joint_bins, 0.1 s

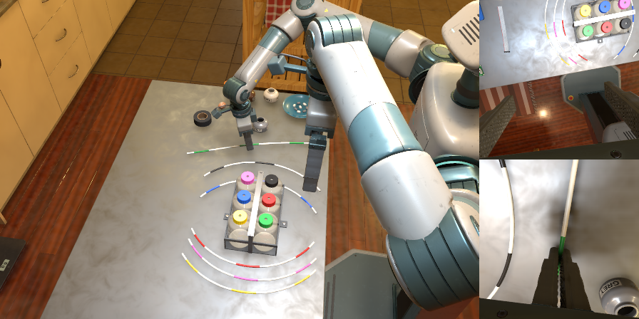R joints 93 37 -122 94 -83 68 -144, 579 -261 17, -16 -6 -99, 31 -95 0, 4. L joints 154 48 -108 117 -39 100 -114, 369 245 538, 0 0 -100, 0 -100 0, 128. Torso joints 725. Camera 392 838 1167, 13 -66 -74, -98 -20 0

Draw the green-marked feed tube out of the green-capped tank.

128 128 128 128 128 128 128 50 128 128 128 128 128 128 128 255 128
